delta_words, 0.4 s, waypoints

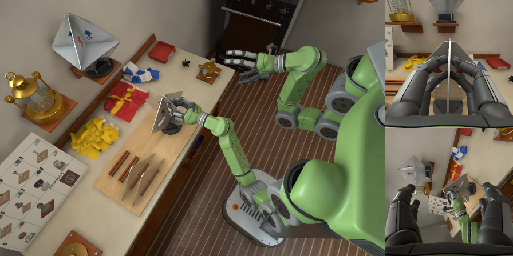R 142 646 581, -85 44 29, 47 88 5, 126, tips 18 -74 147, 18 74 147, -18 74 147, -18 -74 147. L -127 804 522, -86 9 49, 50 0 87, 0, tips 18 6 146, 18 -6 146, -18 -5 146, -18 7 145. Base. Camera 1028, -3 89 45, 100 4 0

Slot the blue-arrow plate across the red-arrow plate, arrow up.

R right 0 L left 1 down 6 tipaway 0t500469479i500542465m500540469r500460469 B500500500
